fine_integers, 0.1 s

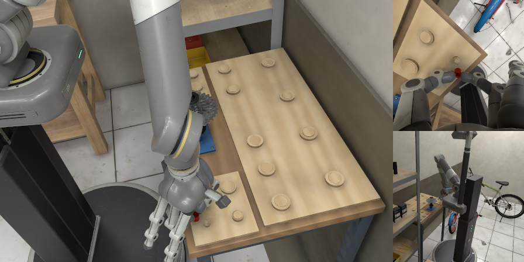R 423 -233 826, 0 0 -100, -67 -74 0, 10, tips 0 -19 158, 30 114 165, 0 14 160, -30 115 165. Base. Camera 507 -669 1567, -8 68 -73, 99 0 -11
42260,-23265,82648,29316,-11227,-16,995,0,-1908,15825,3034,11422,16543,0,1418,15987,-3034,11501,16512,0,0,0

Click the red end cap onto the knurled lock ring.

42266,-23266,83238,29311,-11227,-10,0,0,-1317,15508,3034,10622,17043,0,518,15587,-3034,10901,16912,12,-5,0
